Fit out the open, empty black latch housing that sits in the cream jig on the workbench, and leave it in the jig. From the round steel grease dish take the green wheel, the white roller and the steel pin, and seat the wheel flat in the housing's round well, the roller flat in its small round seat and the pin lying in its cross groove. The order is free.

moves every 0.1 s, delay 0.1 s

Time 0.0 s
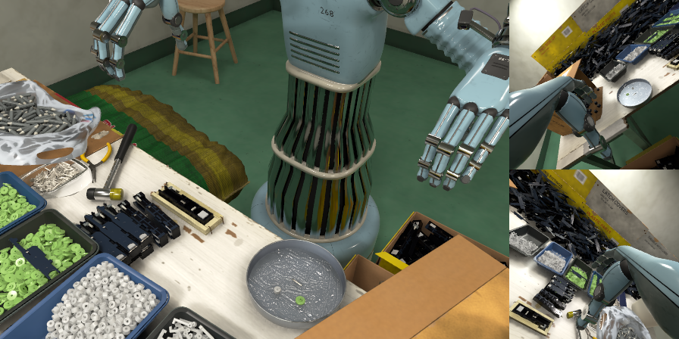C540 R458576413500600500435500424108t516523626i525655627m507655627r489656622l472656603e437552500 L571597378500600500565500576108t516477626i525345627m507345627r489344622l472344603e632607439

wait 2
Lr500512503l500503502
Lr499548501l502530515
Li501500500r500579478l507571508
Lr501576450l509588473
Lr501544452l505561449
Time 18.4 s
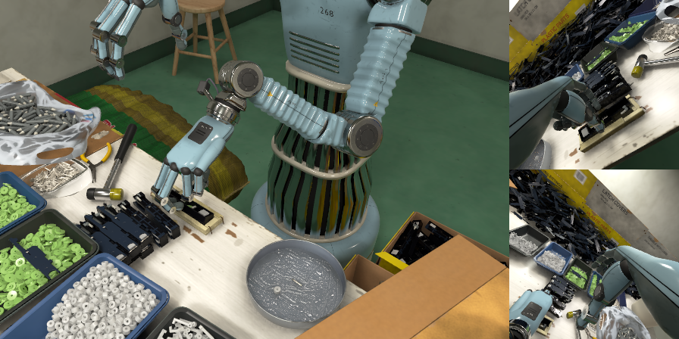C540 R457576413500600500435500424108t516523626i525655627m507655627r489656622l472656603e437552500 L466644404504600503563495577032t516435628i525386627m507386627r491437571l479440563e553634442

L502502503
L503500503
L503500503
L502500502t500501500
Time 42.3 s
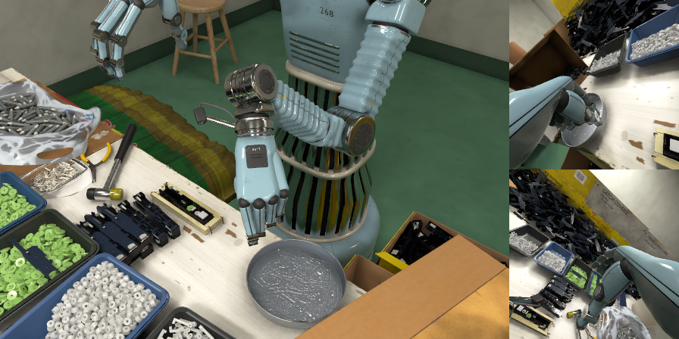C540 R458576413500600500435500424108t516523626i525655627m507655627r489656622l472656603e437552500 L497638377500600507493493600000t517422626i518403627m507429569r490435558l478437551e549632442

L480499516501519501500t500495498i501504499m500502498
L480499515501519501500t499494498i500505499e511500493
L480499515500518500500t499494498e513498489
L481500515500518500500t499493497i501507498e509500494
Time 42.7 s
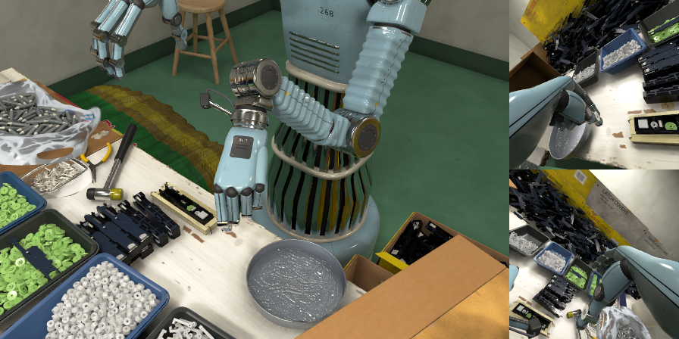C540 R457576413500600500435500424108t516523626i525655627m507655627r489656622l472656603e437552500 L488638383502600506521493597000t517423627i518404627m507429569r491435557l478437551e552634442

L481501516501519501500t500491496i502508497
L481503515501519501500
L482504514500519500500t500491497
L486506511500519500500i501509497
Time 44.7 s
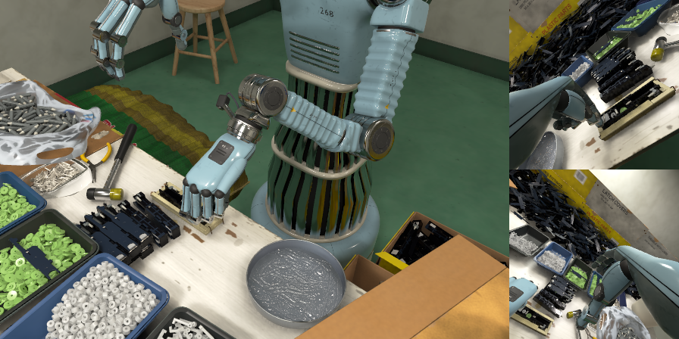C540 R458576413500600500435500424108t516523626i525655627m507655627r489656622l472656603e437552500 L476645393505600506564493576000t518424627i518404628m507429577r491437571l480439563e559636441

Lt498495498m499501502
Lt498497499i501499499
Lt498503500i500493500
Lt498506500i499490500
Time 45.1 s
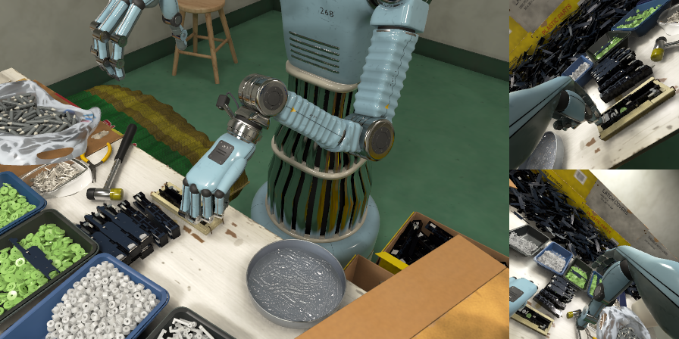C540 R458576413500600500435500424108t516523626i525655627m507655627r489656622l472656603e437552500 L476645393504600506564493576000t517422626i519405627m506429577r491437571l480439563e559636441

Li500491500m499501502
Lt499504500
Li500499500m500501502
Li499500500
L500499500m501501502
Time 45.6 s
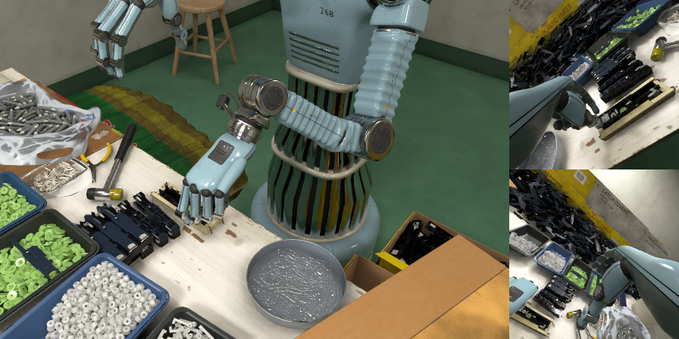C540 R458576413500600500435500424108t516523626i525655627m507655627r489656622l472656603e437552500 L476645393504600506564493576000t516427626i519395627m505431580r491437571l480439563e559636441

L500496500m501500501
L500491500i499500500m501500501
L501485500
L501481500t500502502i498494500
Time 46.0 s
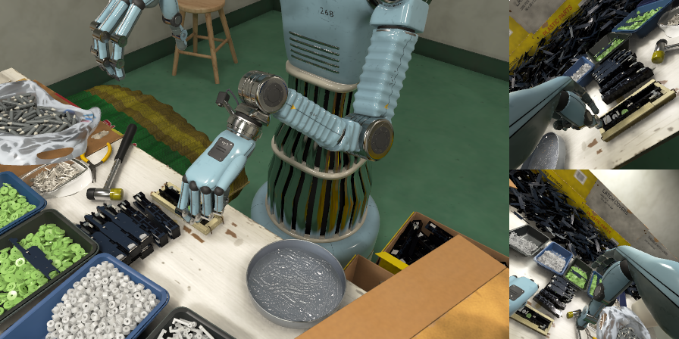C540 R458576413500600500435500424108t516523626i525655627m507655627r489656622l472656603e437552500 L476643393504600506564493576000t516428626i518394627m506431581r491437571l480439563e559635441

L499474500t500516502i499483500
L498469499t500518501
L498468499t500514500
L499471499t500505500i500497500
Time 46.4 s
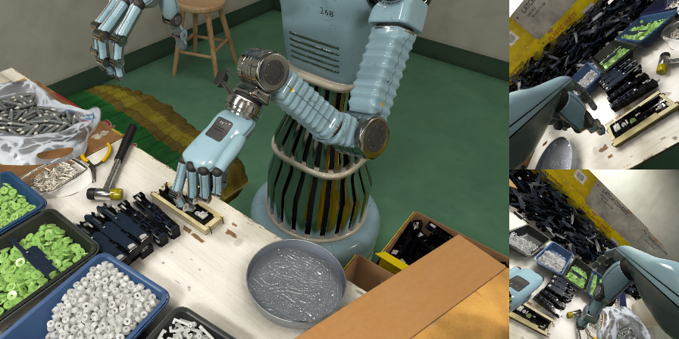C540 R457576413500600500435500424108t516523626i525655627m507655627r489656622l472656603e437552500 L476631392504600505564493576020t516442628i516379627m506431582r491437571l480439563e555631437

L499477499t500499499
L499484499
L500492500t500498499
hold
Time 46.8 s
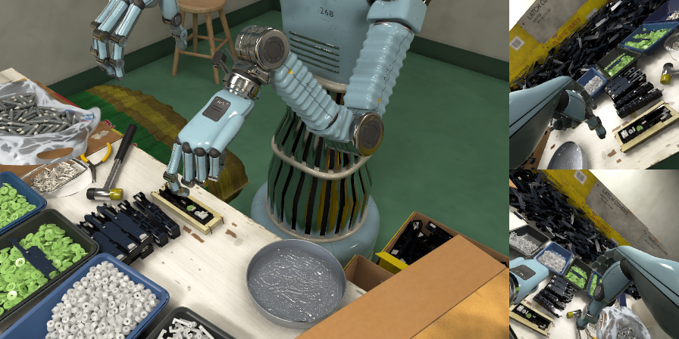C540 R457576413500600500435500424108t516523626i525655627m507655627r489656622l472656603e437552500 L475623392504600505564493576024t516445628i516378627m506431582r491437571l480439563e550626433

L500499500
hold
L500501501500501500500t500495499i500506500
L500509502500504500500t500489499i500512500
L500518504500508500500t500489499i500512500
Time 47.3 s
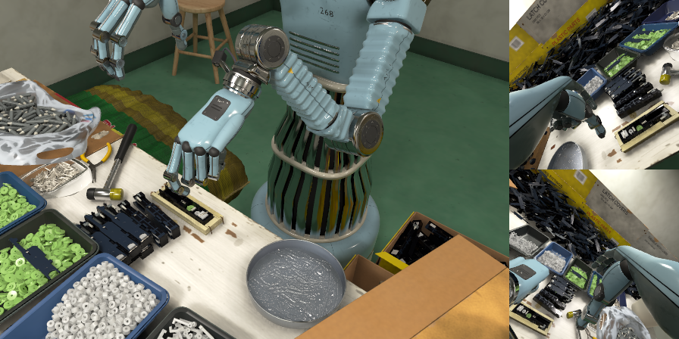C540 R457576413500600500435500424108t516523626i525655627m507655627r489656622l472656603e437552500 L475623392505600505565493575020t517443628i516381628m506430582r491437571l480439563e550626433

L499528506500510500500t499489501i500505500
L499533507500511500500t499494501i500505500
L499530506500511501500
L500522505500510501500t499498499i500501500
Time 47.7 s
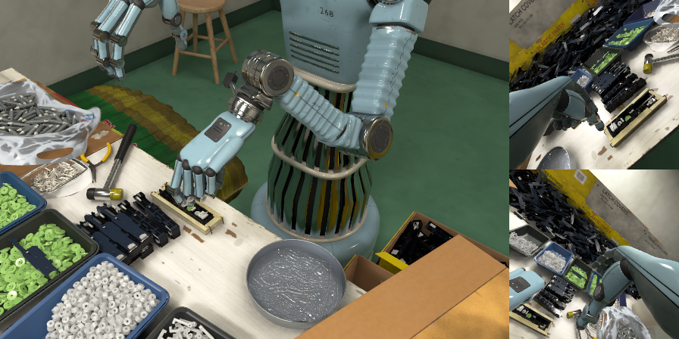C540 R458576413500600500435500424108t516523626i525655627m507655627r489656622l472656603e437552500 L475635394506600505576492564003t517431628i516390628m506431582r491437571l480439563e556631436

L500512503500506500500t499497499i500502499m501500498r500500499l500500498
Lt499498499i500501500m501500500r500500501l501500500
Li500503500m501501498r500500499l500500499
Lm500501496r500500497l501500498
L500500500t498499500l501500497
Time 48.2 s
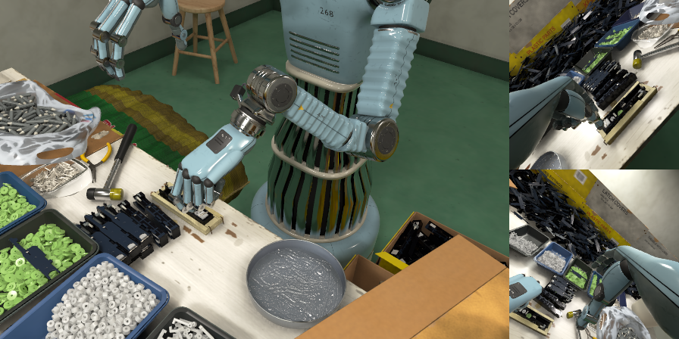C540 R457576413500600500435500424108t516523626i525655627m507655627r489656622l472656603e437552500 L475640395506600504581493559001t518429627i516392627m507431582r491437571l480439562e560633437

L500505500500501501500i500502500r500500496l501500497
L500510501t499501499i499500500m501499500r500500503l500500502
L501511501500501500500i500499500r499500503
L500509501i500499500l500500502
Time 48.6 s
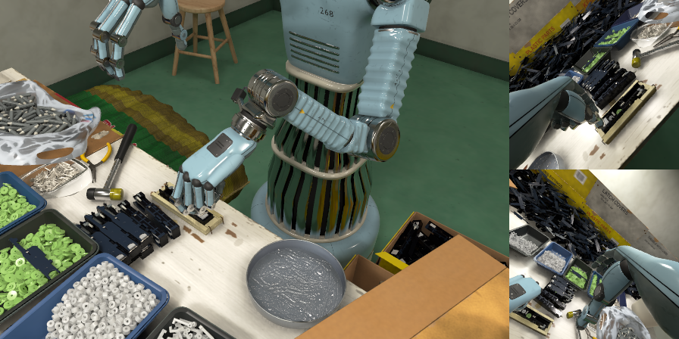C540 R458576413500600500435500424108t516523626i525655627m507655627r489656622l472656603e437552500 L475642395505600504581493558000t518426627i516394627m506432581r491437568l480439559e562634438

L500507500t498502500r500500501l501500501
L500504500r500500501l501500501
L500502500
hold
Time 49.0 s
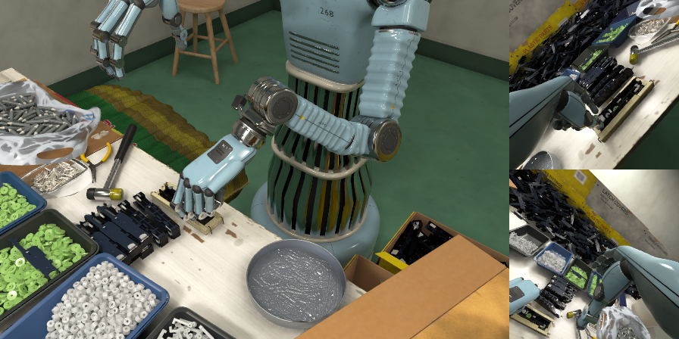C540 R458576413500600500435500424108t516523626i525655627m507655627r489656622l472656603e437552500 L475645395506600504582493557001t516429627i516392628m507431581r491437571l480439562e563635439

hold
Lt500495500i500505500
Lt500490500
Li500505500
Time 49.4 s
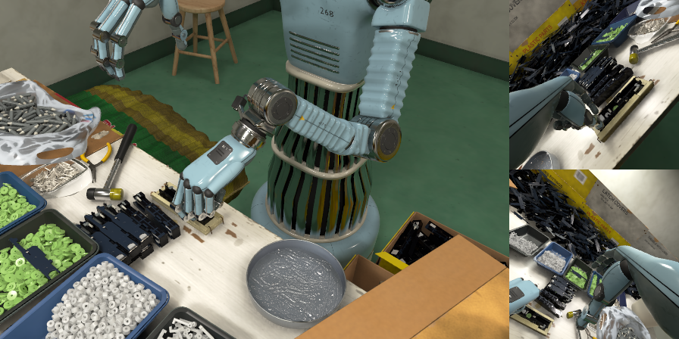C540 R458576413500600500435500424108t516523626i525655627m507655627r489656622l472656603e437552500 L475646395506600504582493558000t516429627i516394628m507430581r491437572l480439563e563635439

Li501505500
Lt499498499i500501500
Lt499491497i500504499m500503499r500500499l501500499
Li500504498m500502497r500500496l501500497
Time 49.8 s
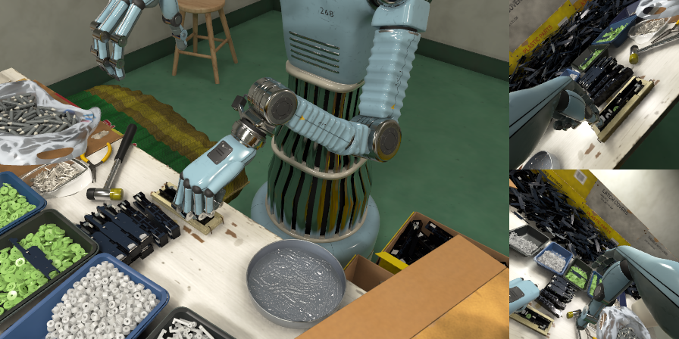C540 R458576413500600500435500424108t516523626i525655627m507655627r489656622l472656603e437552500 L475645395505600504582493558000t517425628i517397628m507428581r491437572l480439563e563635439

Lt499490497i501505498m500502496
Li501505499m500502496r500500496l501500496
Lt499493497i501505499m500502496r500500496l500500497
Lt499493497i501505499m500502496r500500496l500500497
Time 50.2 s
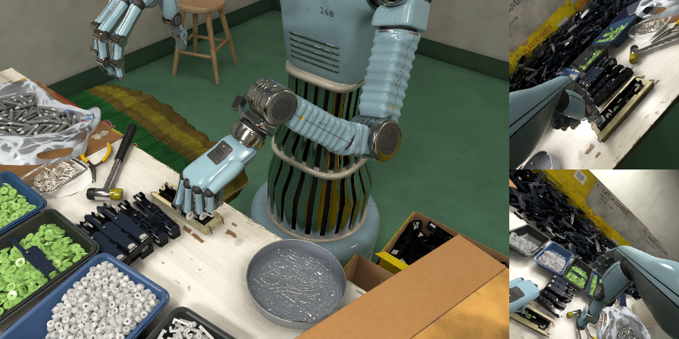C540 R458576413500600500435500424108t516523626i525655627m507655627r489656622l472656603e437552500 L475645395505600504581493558000t518419626i518400626m507427580r491437567l480439559e563635439

Li501506499m500501496r499500496l500500497
Lt499493498i501507499r499500497l501500497
Lt499492497r499499497l501499497
Li500508498m500501496r500499497l501499497
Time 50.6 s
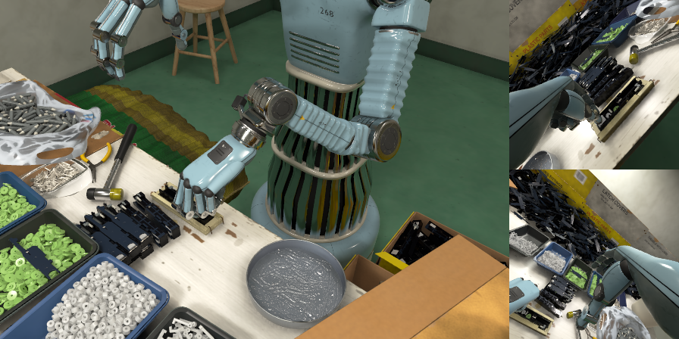C540 R458576413500600500435500424108t516523626i525655627m507655627r489656622l472656603e437552500 L475645395505600504581493558000t518419626i518400627m506426578r490438563l479439555e563635439

Lt500491497i501509498l500499498
Lt500491496m500501496r500499497l500500498
Ll500500498
Lm501501496r499499498
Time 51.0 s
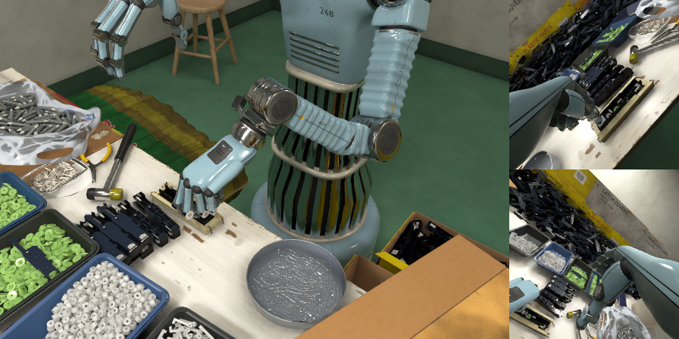C540 R458576413500600500435500424108t516523626i525655627m507655627r489656622l472656603e437552500 L475645395505600504582493558000t518418625i518401627m506425577r491437560l478438552e563635439

hold
hold
L500500500
Li501510497m500501496r500499499
